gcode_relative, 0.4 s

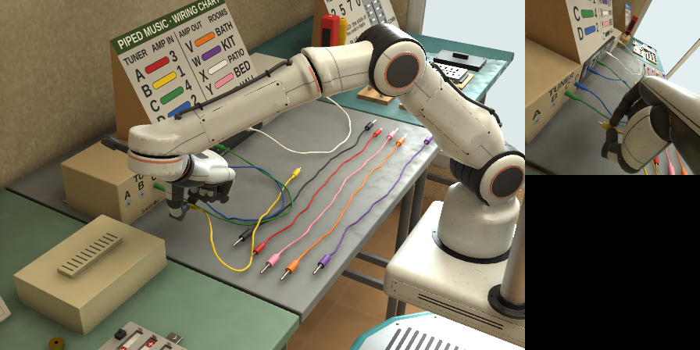R 544 341 61, 19 -11 -98, 0 -99 11, 0, tips 25 53 154, 26 78 156, 9 64 88, -14 62 79, -31 59 72. Base. Camera -146 1181 800, 45 -73 -52, -85 -53 0

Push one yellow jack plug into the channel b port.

G91 G1 X62.6 Y0.0 Z-14.8 A-0.1 B-0.7 C-1.8 S0.5
M100 (thumb) 1.3 3.4 -1.9
M100 (index) 1.0 -4.0 -2.1
M100 (middle) 0.0 0.0 1.1
